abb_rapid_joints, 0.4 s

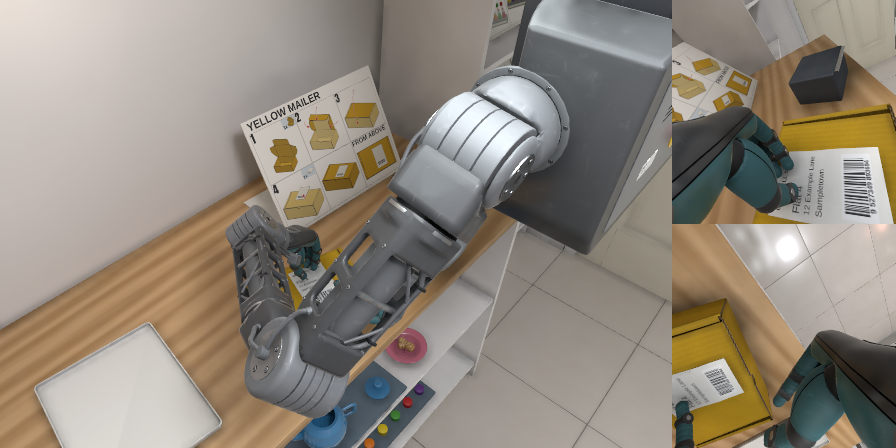R joints 32 -2 -100 100 2 -74 -87, 244 231 1015, 82 45 -35, -47 17 -87, 20, tips 12 11 125, 17 47 124, 6 45 63, -10 43 56. L joints 9 47 -37 101 79 -57 -57, 395 189 955, -6 -6 -100, -22 97 -5, 15, tips 15 -32 124, 21 -62 125, 4 -61 125, -12 -63 122. Torso joints 661. Base. Camera -186 700 1794, 51 -53 -68, -72 -69 -1
T_ROB_R: MoveAbsJ [31.8,-2.2,-100.5,99.8,1.8,-73.7,-86.9], vmax, fine, tool0;
T_ROB_R: g_MoveTo 19.8;
T_ROB_R: Set_thumb [12.1,11.2,124.5];
T_ROB_R: Set_index [17.4,47.3,124.3];
T_ROB_R: Set_middle [6.5,44.7,63.0];
T_ROB_R: Set_ring [-10.0,42.8,55.5];
T_ROB_L: MoveAbsJ [8.9,47.3,-36.7,100.7,79.0,-56.8,-56.6], vmax, fine, tool0;
T_ROB_L: g_MoveTo 14.7;
T_ROB_L: Set_thumb [14.9,-32.0,123.6];
T_ROB_L: Set_index [21.2,-62.0,125.0];
T_ROB_L: Set_middle [3.7,-61.4,124.5];
T_ROB_L: Set_ring [-12.2,-63.4,121.9];
Set_torso [661.3];
Set_base [0.0,0.0,0.0];

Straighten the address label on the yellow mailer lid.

T_ROB_R: MoveAbsJ [31.8,-2.4,-100.6,99.7,1.6,-73.7,-86.7], vmax, fine, tool0;
T_ROB_R: g_MoveTo 20.0;
T_ROB_R: Set_thumb [12.2,10.8,124.5];
T_ROB_R: Set_index [16.8,51.8,125.4];
T_ROB_R: Set_middle [6.5,44.8,63.1];
T_ROB_R: Set_ring [-10.0,42.9,55.5];
T_ROB_L: MoveAbsJ [9.0,47.5,-36.6,100.9,79.0,-57.3,-56.1], vmax, fine, tool0;
T_ROB_L: g_MoveTo 2.1;
T_ROB_L: Set_thumb [15.9,-42.3,121.5];
T_ROB_L: Set_index [20.2,-56.9,123.7];
T_ROB_L: Set_middle [3.8,-59.6,124.4];
T_ROB_L: Set_ring [-12.2,-63.3,121.9];
Set_base [-0.2,0.0,0.0];
